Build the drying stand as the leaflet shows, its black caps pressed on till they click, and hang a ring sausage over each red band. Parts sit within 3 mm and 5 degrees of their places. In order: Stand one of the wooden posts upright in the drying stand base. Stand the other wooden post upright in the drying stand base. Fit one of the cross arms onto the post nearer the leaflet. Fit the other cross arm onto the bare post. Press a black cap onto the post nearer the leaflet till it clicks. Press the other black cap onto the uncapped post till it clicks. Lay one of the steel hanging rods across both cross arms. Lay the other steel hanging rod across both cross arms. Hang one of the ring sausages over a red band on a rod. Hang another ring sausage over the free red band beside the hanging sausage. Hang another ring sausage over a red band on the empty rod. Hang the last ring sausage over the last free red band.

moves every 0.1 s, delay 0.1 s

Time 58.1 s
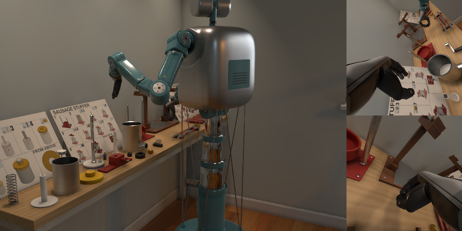C512 R496620809502600499437502577017t515532624i520564625m504564625e570545826 L423567702476597502503503400040t515481624i521426625m505426625e485556647

R493474529 L506522494499495496500
R492468536 L509527492499494495500
R491465540500500499500e503473519 L511532489499494495500
R490464541e502472517 L512534487499494495500
R489464543e503473515 L513535485500494494500
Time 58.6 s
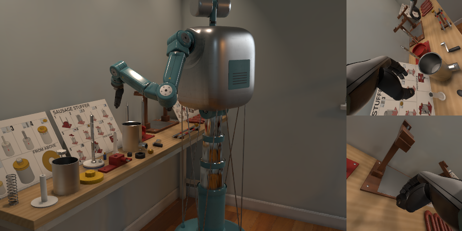C512 R492605826503600499437503577017t515532624i520564625m504564625e572535834 L428581698484599499513501401040t515481624i521426625m505426625e493559647

R490465544 L514534485501494494500
R490466545 L515534484501494495500
R490468545 L515533483501494496500
R491469546 L514534483501493496500
R493469547500500501500 L512535484501493496500
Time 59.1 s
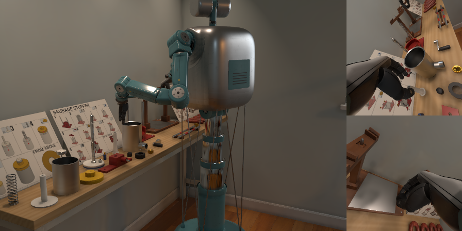C512 R486585852503600499436503577017t515532624i520564625m504564625e572521840 L436601689494600500525501403040t515481624i521426625m505426625e510561648

R495469547500499501500e499480505 L509536487501493496500e516505510
R496469547501498501500e498480504 L506538490501492497500e511506511
R497469546501498501500 L502539493500492498500e505501503
R499470545501498502500 L501539494499494498500
R500479542501497502500 L500535496
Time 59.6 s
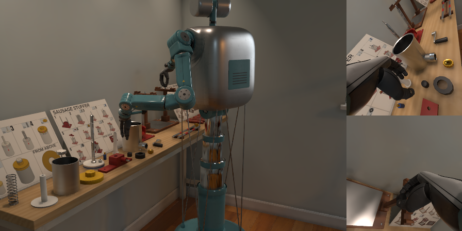C512 R484570875501600499434502576017t515532624i520564625m504564625e571513842 L439620684500600500537500407040t515481624i521426625m505426625e515563651

R501493536501497501500 L500531499500499500500
R500508521 L500523500
R500517507 L500515501
R500513501 L500507500
L500502500
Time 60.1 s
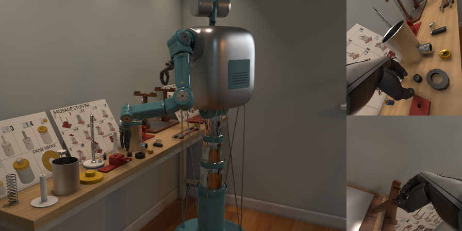C512 R484571887500600500432500573017t515532624i520564625m504564625e567513840 L439633683500600500539500408040t515481624i521426625m505426625e513565654

hold
hold
hold
hold
hold
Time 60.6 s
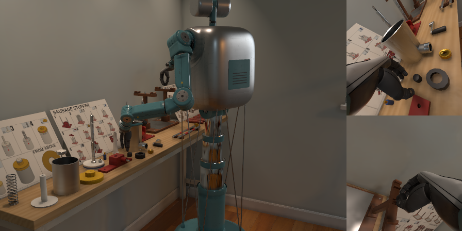C512 R484571887500600500432500573017t515532624i520564625m504564625e567513840 L439633683500600500539500408040t515481624i521426625m505426625e513565654

R500503497 L504502506e502497495
R500506496 L508505512e504496493
R501507497 L510512513e504499498
R501506499 L509518512e502501501
R500506500 L505518508e498500500
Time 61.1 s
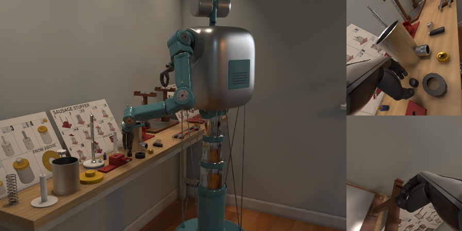C512 R485573886500600500432500574017t515532624i520564625m504564625e568514840 L443636687500600500539500408040t515481624i521426625m505426625e514564652

R499505500 L502515503e495499499
R499503500 L500509500e497499499
hold
hold
hold
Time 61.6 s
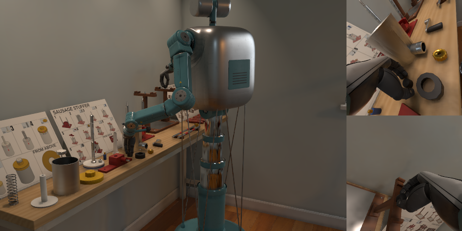C512 R484575886500600500432500573017t515532624i520564625m504564625e567515840 L444641689500600500539500408040t515481624i521426625m505426625e513564652

hold
R500504500t501524490i500483494m500491496
R500508500t502526489i500481493m500490496
R500511499t502527489
R500511500m501489496
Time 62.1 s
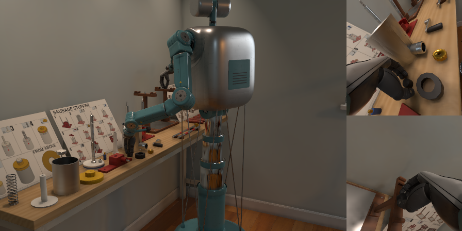C512 R484577886500600500432500573015t514533623i522562625m503564625e567516840 L444641689500600500539500408040t515481624i521426625m505426625e513564652

R501514500i498483494
R502517500
Rt504527489m501490497
R502515500
R502510500
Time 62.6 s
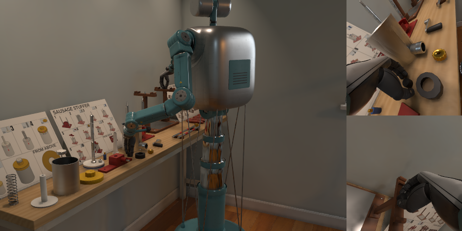C512 R484578886499600501432498573015t514533623i522562625m503564624e566517839 L444641688500600500539500408040t515481624i521426625m505426625e513564652

R503504500
R502499500
R501495500
R501495499
R500495499
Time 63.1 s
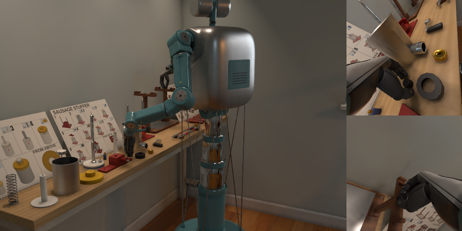C512 R484576886500600500432500573015t514533624i522562625m503564625e567516840 L443641689500600500539500408040t515481624i521426625m505426625e513564652

Rt504525489m502491496
hold
Rt504525490i499485494
hold
Rt503526489i498483493
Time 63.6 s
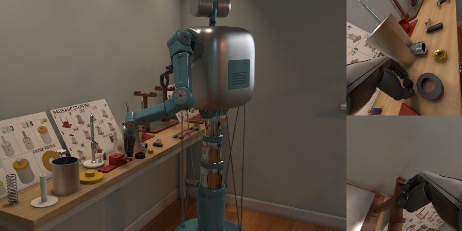C512 R484576886500600500432500573015t515532624i523562625m504564625e567516840 L443641689500600500539500408040t515481624i521426625m505426625e513564652

hold
hold
R500503500t502514495i499491497m500495498 Lt500494500i500505500m499505500
R500505500t501500500i501500500m500499500 Lt500488500i500511500m499511500
R500504500t500499500i501501500m500501500 Lt500488500i500512500m500512500
